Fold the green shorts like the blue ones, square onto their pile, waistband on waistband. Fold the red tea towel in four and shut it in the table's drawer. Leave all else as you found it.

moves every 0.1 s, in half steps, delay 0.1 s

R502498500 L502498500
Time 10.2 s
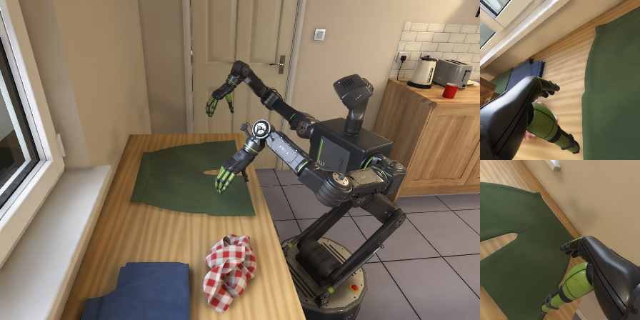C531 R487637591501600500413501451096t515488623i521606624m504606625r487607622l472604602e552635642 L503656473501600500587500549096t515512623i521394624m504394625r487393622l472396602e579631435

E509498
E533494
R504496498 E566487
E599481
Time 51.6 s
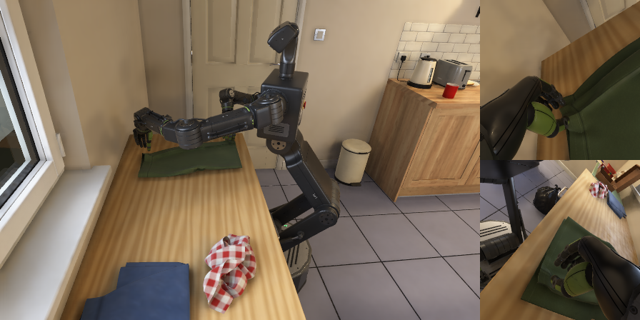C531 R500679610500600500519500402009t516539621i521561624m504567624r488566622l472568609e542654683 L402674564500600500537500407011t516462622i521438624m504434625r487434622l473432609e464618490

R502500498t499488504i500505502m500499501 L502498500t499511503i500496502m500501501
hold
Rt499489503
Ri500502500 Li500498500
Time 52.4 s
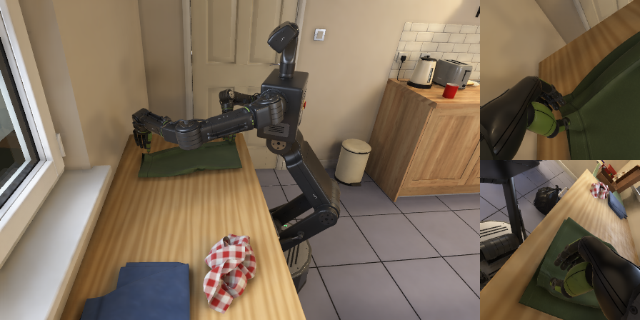C531 R500679610500600500519500402022t515528625i521565625m504565625r488566622l473568609e542654683 L402674564500600500535500406022t515472625i521434626m504435625r487434621l473432609e464618491

hold
hold
R502504500 L502504500
R502508500 L502512500
R502514502 L502520500
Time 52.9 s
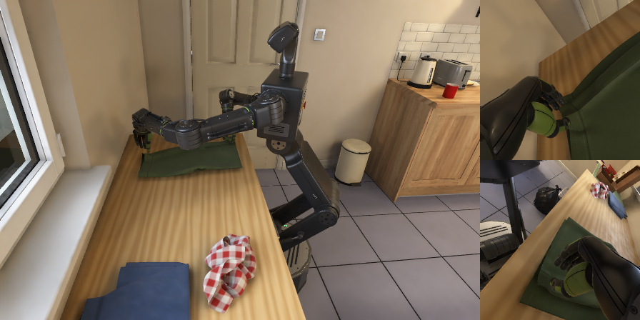C531 R500680610500600500519500402022t515528625i521565625m504565625r488566622l473568609e543654683 L402675564500600500535500406022t515472625i521434626m504435625r487434621l473432609e464619491

R502518502 L500524500
R504518501 L500526502e499508508
R504518501 L500526502e499508508
R502520502 L502528500e499512508
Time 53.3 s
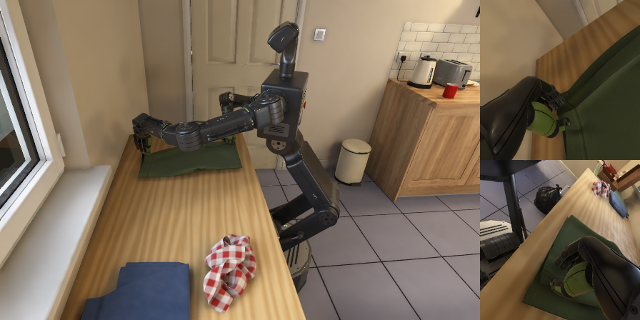C531 R501684610500600500519500402022t515528625i521565625m504565625r488566622l473568609e545655683 L402681564500600500535500406022t515472625i521434626m504435625r487434621l473432609e464621492

R502518500 L502528500
R502514500 L500520500
R502510500 L502514500
hold
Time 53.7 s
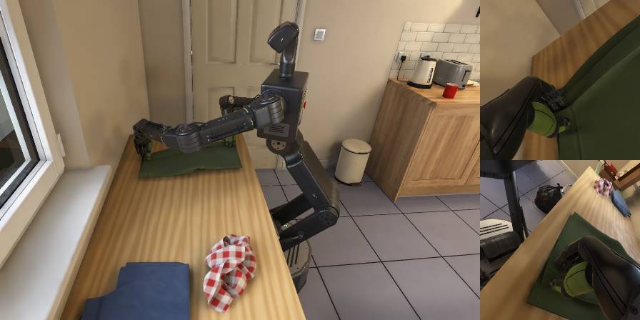C531 R501688610500600500519500402022t515528625i521565625m504565625r488566622l473568609e546656683 L402687564500600500535500406022t515472625i521434626m504435625r487434621l473432609e464624494

R502504502
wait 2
Rt501506499i500498500m500499500r500494500l500494500 Lt501495499i500503500m500501500r500506500l500507500
Rt501515496i500494498m500496499 Lt501487497i500507498m500503499
Rt502523492i499489497m500494498 Lt502481494i499510497m500505498
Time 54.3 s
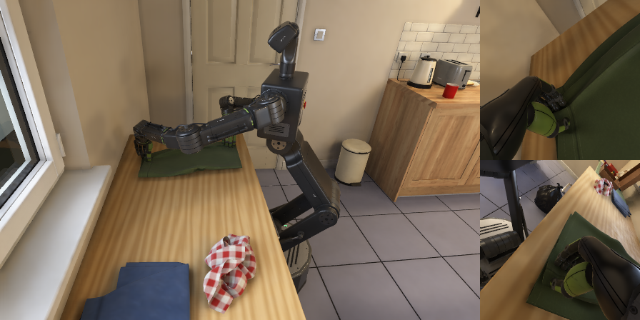C531 R501688610500600500518500402020t515530624i521565625m504565625r487563622l472565609e546656683 L402687564500600500535500406019t515470624i521436626m504435625r487437622l472435609e464624494

Rt502521493i499489497m500494498r500498500 Lr500502500
Rt503522490i499488496m500493498r500498500l500499500 Lt502482492i499510497m501506498r500502500l500501500
Rt503519490i500487495m500494498r500498500l500498500 Lt502483492i500510496m501506498
Rt504524487i500484494m501493498r500497500l500497500 Lt503476487i500515494m501507498l500501500
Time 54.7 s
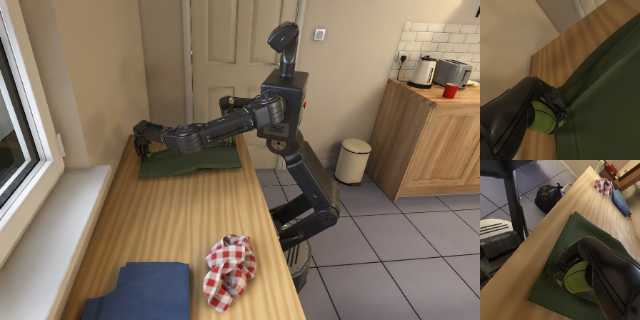C531 R501688610500600500518500402000t516546620i520559624m504557623r488559622l472562609e546656683 L402687564500600500535500406001t516457621i520442624m504441623r487441622l472439609e464624494

Rt504523487 L500498500t504473485i500517493m500507497r500501500l500502500
Rt504524486i498482493m500494498r500498500l500498500 Li499518493m500507498r500501500
Rt504525485i498480492m500493497r500498500l500498500 Lt503472484m500507497r500502500l500502500
Rm500493497r500498500l500498500 Li498520492m500508498r500502500l500502500
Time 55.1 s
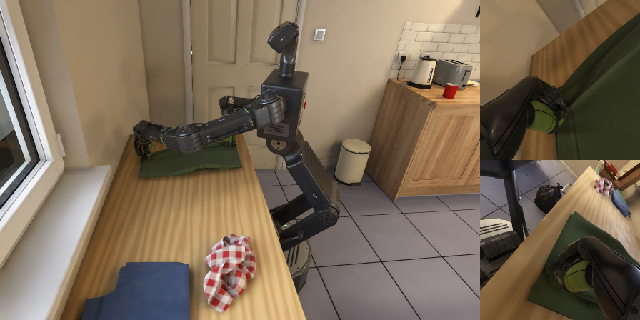C531 R501688610500600500518500402000t515547620i520559624m504556623r487557622l472559609e546656683 L401688564500600500535500406000t517455621i521441624m504443623r487443621l472441609e464624494

Rt505526485i499479492r500498500l500498500 Lt504472483i499521491m500508497r500502500l500502500
Rm500492497r500498500l500498500 Lt504471483i500522491r500502500l500502500
Rr500498500 Lm501508497l500502500
Rt506526484i501479491
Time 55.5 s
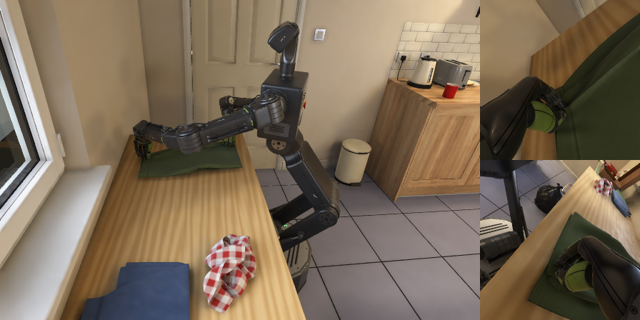C531 R501688610500600500519500402000t513548620i518558625m503555623r487555622l472556609e546656683 L401687564500600500535500406000t516455621i522440625m504444623r487445621l472443609e464624494

Ri502478491m502492497r500498500l500499500 Lr500502500
Lt504474484m500510496l500501500
Rm501491497 Li494518492
Rt505527484m500490496l500499500
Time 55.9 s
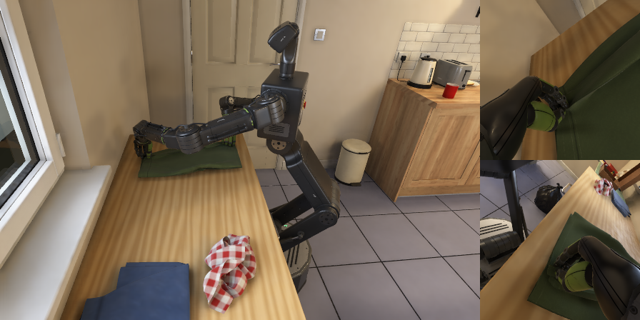C531 R501688610500600500518500402000t515548620i523556625m505556624r487553622l472555609e546656683 L401688564500600500535500406000t516452620i525444624m504444624r487447621l472445609e464624494

Rt505527484 Lt505474484i496519492l500501500
Rt505527484r500499500 Li499521491r500501500
Rm501490495l501499500 Lt507473484i501522490
Rt505527483i496480490r500498500 Ll500501500
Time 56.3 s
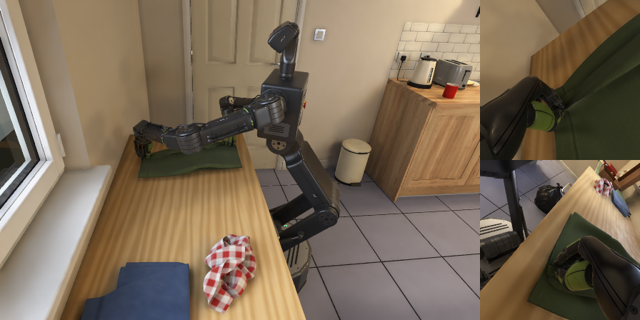C531 R501688610500600500518500402000t515549620i524556625m504555624r487552622l472554609e546656683 L401687564500600500535500406000t514451620i521443625m504444625r487448621l472446609e464624494

Rm501489495 Li497522490m501511495
Rl500499500 Lr500501500
Ri499479490 Lt506473483
Lm501512495l501501500
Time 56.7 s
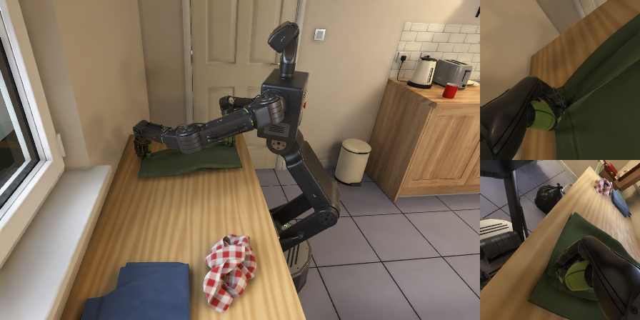C531 R501688610500600500519500402000t513549620i521556625m503555624r487551622l473553609e546656683 L401687564500600500535500406000t515451620i523444625m504444625r487449621l472447609e464624494

hold
R501498504 L502494502500498500500
R501492508 L501488506t505472483
R500486514 L499482510500496500500
R500482516 L500480514500496500500
